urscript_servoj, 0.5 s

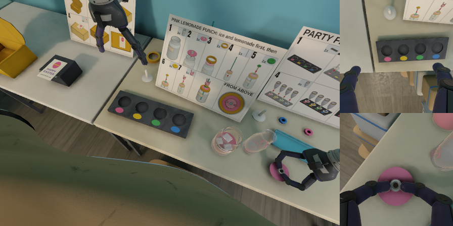R joints 85 57 -122 94 -50 26 97, 282 -312 20, -26 46 -85, 87 50 0, 14, tips 0 -17 130, 0 14 130. L joints 136 37 -125 111 -72 30 -112, 370 293 269, 0 0 -100, 0 -100 0, 126, tips 0 75 146, 0 -74 147. Torso joints 491. Base. Camera 82 23 581, 44 17 -88, 37 -93 0
servoj([1.4903, 0.9881, -2.1218, 1.6415, -0.8644, 0.4565, 1.6974]) # right
rq_move(226) # right
set_thumb([0.000, -0.017, 0.130]) # right
set_index([0.000, 0.014, 0.130]) # right
servoj([2.3672, 0.6405, -2.1799, 1.9389, -1.2600, 0.5209, -1.9487]) # left
rq_move(0) # left
set_thumb([0.000, 0.075, 0.146]) # left
set_index([0.000, -0.074, 0.147]) # left
set_torso([0.491])
set_base([0.000, 0.000, 0.0000])

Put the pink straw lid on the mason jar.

servoj([1.6851, 0.9503, -2.1480, 1.4667, -1.0407, 0.8062, 1.4440]) # right
rq_move(255) # right
set_thumb([0.000, -0.016, 0.129]) # right
set_index([0.000, 0.010, 0.128]) # right
servoj([2.3682, 0.6407, -2.1798, 1.9386, -1.2606, 0.5218, -1.9494]) # left
set_base([0.000, 0.000, 0.0002])
